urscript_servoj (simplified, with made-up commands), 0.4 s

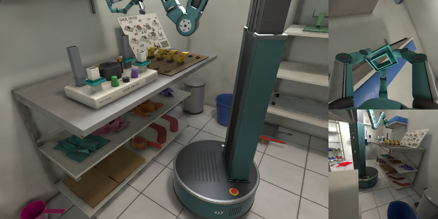R joints 14 16 138 3 -113 -47, 550 -31 1171, 91 31 -28, 8 54 84, 60, tips 0 -39 152, 30 18 152, -35 20 152. Torso joints 761. Base. Camera 208 946 1199, 10 -86 -50, -99 -10 -2
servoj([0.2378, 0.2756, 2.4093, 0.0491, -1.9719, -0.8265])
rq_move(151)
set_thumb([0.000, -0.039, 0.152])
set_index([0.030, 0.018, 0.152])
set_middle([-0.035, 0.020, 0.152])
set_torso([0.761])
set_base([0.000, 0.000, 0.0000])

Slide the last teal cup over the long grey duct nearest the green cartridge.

servoj([0.0757, 0.3718, 2.2824, -0.0461, -1.9447, -1.3666])
rq_move(177)
set_thumb([0.000, -0.028, 0.149])
set_index([0.023, 0.016, 0.150])
set_middle([-0.021, 0.008, 0.148])
set_base([0.000, 0.000, 0.0001])
